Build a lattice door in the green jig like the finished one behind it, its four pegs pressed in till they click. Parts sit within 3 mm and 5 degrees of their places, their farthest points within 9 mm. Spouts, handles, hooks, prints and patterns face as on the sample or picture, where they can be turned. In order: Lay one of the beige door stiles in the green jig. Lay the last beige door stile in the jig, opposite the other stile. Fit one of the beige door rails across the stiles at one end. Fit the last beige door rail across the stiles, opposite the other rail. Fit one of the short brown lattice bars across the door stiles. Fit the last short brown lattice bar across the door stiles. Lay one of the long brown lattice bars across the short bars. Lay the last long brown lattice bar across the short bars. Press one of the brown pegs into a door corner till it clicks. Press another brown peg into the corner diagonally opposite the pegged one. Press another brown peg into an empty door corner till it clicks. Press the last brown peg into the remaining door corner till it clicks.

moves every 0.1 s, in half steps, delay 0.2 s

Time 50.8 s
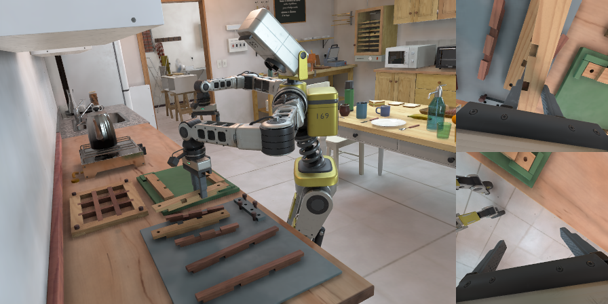C519 R463603644500600500404500529110e522552686 L466616491501600500446501584037e523561448

L464500602500502500500e410516554
L465500605e414512560
L463500604499502502500e417510569
L464500602499504502500e426510573
L466498603e433508578
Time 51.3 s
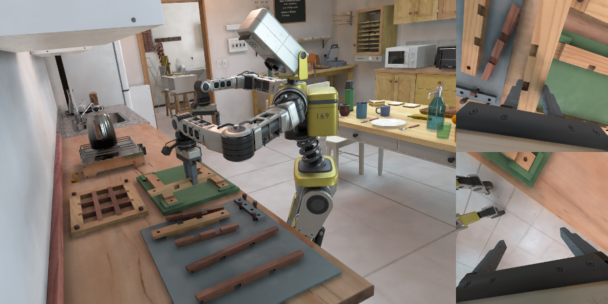C519 R463603644500600500404500529110e522552686 L455616523501600500447501585037e494567466

L466500603502502501500e439506583
L466500603e443502591
L466498603500502500500
L466498603
L466498603501502503500
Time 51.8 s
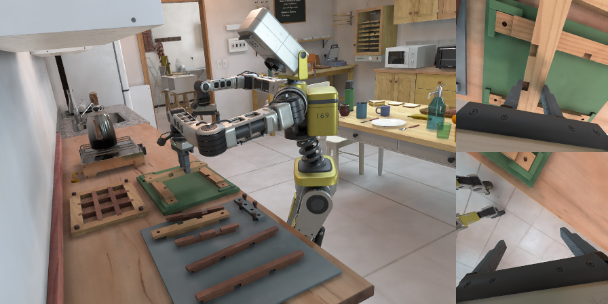C519 R463603644500600500404500529110e522552686 L446616551501600500449501586037e477568490

L466500603501504503500
L466500603
L466500603
L467506599502502501500
L471514590
